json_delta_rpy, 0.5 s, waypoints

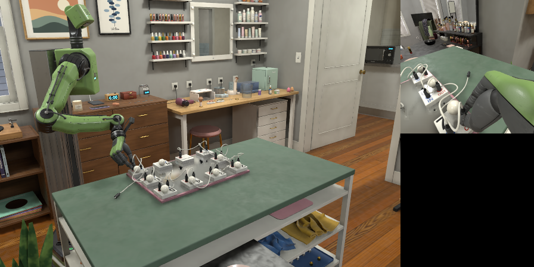R 376 -513 893, 56 -22 -80, -41 -91 -3, 0, tips 14 35 124, 16 56 126, 7 45 63, -10 43 56. Base. Camera 618 -1788 1415, 4 96 -29, 100 -5 -2

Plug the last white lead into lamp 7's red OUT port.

{"arm": {"position": {"x": 0.1, "y": -1.2, "z": -5.3}, "rotation": {"roll": 0.3, "pitch": 0.4, "yaw": 1.2}, "thumb": {"thumb_x": 1.1, "thumb_y": 17.0, "thumb_z": -6.0}, "index": {"index_x": 3.0, "index_y": -18.0, "index_z": -7.0}, "middle": {"middle_x": -0.1, "middle_y": -0.1, "middle_z": 0.4}, "ring": {"ring_x": 0.0, "ring_y": 0.0, "ring_z": -0.1}}}
